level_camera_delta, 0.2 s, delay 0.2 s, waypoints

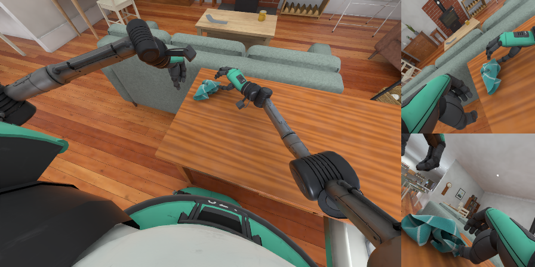R 76 447 532, -56 64 53, -36 -76 53, 32, tips 15 23 125, 21 70 126, 4 70 126, -12 71 122, -27 73 109. L -91 354 422, 1 100 -1, -26 0 -97, 28, tips 15 -25 125, 21 -68 126, 4 -68 125, -13 -69 121, -28 -71 109. Base. Head 15 54. Camera 1276, -3 87 48, 100 3 0

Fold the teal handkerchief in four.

R492500510500500499499t500500500i500500500m500500500r500499500l500500500 L500500500500500500501t500500500i500500500m500500500r500500500l500500500 B500500500
